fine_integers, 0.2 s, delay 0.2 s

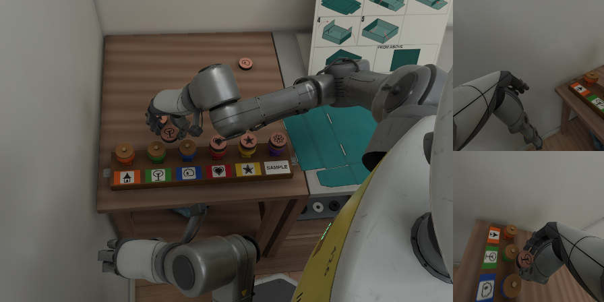R 524 -224 902, -2 0 -100, 100 9 -2, 36, tips 14 23 134, 25 76 135, 7 76 135, -11 47 60. L 411 46 926, 19 -29 -94, -86 -51 -2, 104, tips 9 10 133, 25 -112 135, 6 -113 135, -11 -113 131. Base. Camera 202 209 1718, 19 -48 -86, -88 -47 7
52356,-22362,90194,-21112,-23116,182,3630,1409,2315,13380,2548,7550,13540,686,7581,13542,-1076,4703,6015,41050,4642,92598,25579,-14603,4713,10370,877,992,13309,2490,-11245,13485,647,-11257,13531,-1139,-11328,13128,0,0,0

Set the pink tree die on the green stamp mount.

54187,-18906,89672,-22693,-21594,200,2133,1504,3584,13178,2435,6828,13347,680,7034,13389,-1075,4709,6013,40982,4629,92612,25569,-14606,4724,10370,877,989,13310,2492,-11247,13484,647,-11253,13532,-1141,-11330,13127,-4,1,3
